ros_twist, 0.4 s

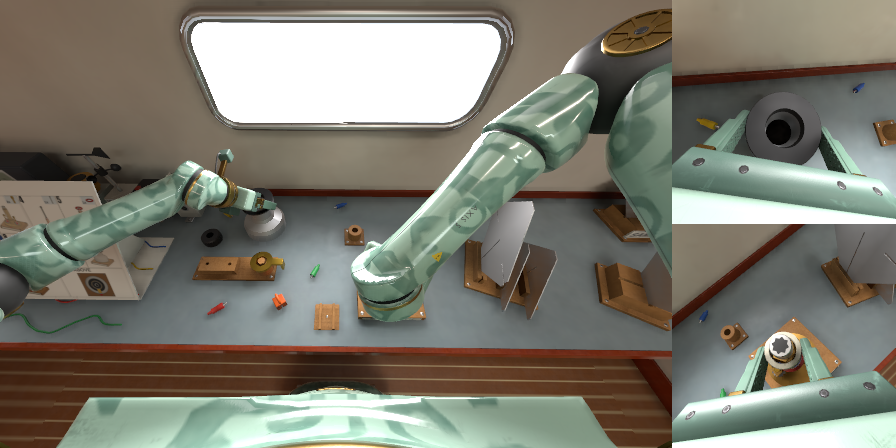R 368 -132 153, 55 -33 -77, -52 -85 0, 45. L 578 222 113, 57 -22 -79, -36 -93 1, 91. Base. Head 0 52. Camera 140 0 570, 62 0 -79, 0 -100 0

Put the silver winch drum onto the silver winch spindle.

right_twist: {linear: {x: 0.000, y: -0.002, z: -0.035}, angular: {x: 0.00, y: 0.00, z: 0.00}}
right_gripper: {position: 0.035}
left_twist: {linear: {x: 0.000, y: 0.000, z: 0.000}, angular: {x: 0.00, y: 0.00, z: 0.00}}
left_gripper: {position: 0.081}
cmd_vel: {linear: {x: 0.000, y: 0.000}, angular: {z: 0.000}}
head: {pan: 0.00, tilt: 0.00}
